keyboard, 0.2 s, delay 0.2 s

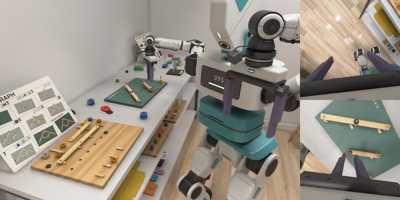R -7 545 1490, 0 100 0, -37 0 93, 32. L 265 334 556, 0 100 0, -57 0 82, 128. Base. Camera 1442, -1 43 90, 100 2 0

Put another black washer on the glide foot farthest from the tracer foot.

-
